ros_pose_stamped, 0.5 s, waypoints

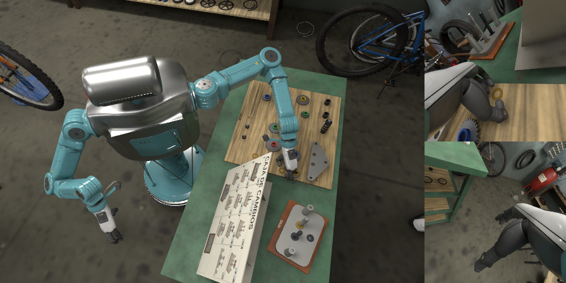R 425 -226 17, -10 0 -100, 100 0 -10, 96, tips 15 -12 123, 21 106 124, 4 106 125. L 395 486 5, 1 -14 -99, -99 -11 1, 22, tips 17 -21 107, 17 -73 108, 7 -43 74. Base. Camera 741 138 1026, -49 8 -87, 26 96 -6
right_pose: {position: {x: 0.4248, y: -0.2263, z: 0.0168}, orientation: {x: -0.706, y: -0.706, z: 0.034, w: 0.034}}
right_gripper: {position: 0.0960}
right_thumb: {thumb_x: 0.0150, thumb_y: -0.0120, thumb_z: 0.1231}
right_index: {index_x: 0.0212, index_y: 0.1056, index_z: 0.1243}
right_middle: {middle_x: 0.0040, middle_y: 0.1063, middle_z: 0.1253}
left_pose: {position: {x: 0.3948, y: 0.4865, z: 0.0050}, orientation: {x: 0.744, y: -0.664, z: 0.052, w: 0.051}}
left_gripper: {position: 0.0220}
left_thumb: {thumb_x: 0.0167, thumb_y: -0.0211, thumb_z: 0.1067}
left_index: {index_x: 0.0169, index_y: -0.0728, index_z: 0.1079}
left_middle: {middle_x: 0.0066, middle_y: -0.0432, middle_z: 0.0742}
base: {forward: 0.0000, left: 0.0000, turn_left: 0.000}

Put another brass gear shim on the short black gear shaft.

right_pose: {position: {x: 0.4248, y: -0.2263, z: 0.0170}, orientation: {x: -0.706, y: -0.706, z: 0.033, w: 0.034}}
left_pose: {position: {x: 0.3951, y: 0.4867, z: 0.0043}, orientation: {x: 0.744, y: -0.664, z: 0.052, w: 0.051}}
left_gripper: {position: 0.0136}
left_thumb: {thumb_x: 0.0167, thumb_y: -0.0260, thumb_z: 0.1066}
left_index: {index_x: 0.0179, index_y: -0.0652, index_z: 0.1077}
left_middle: {middle_x: 0.0066, middle_y: -0.0432, middle_z: 0.0739}
base: {forward: 0.0000, left: -0.0001, turn_left: 0.000}
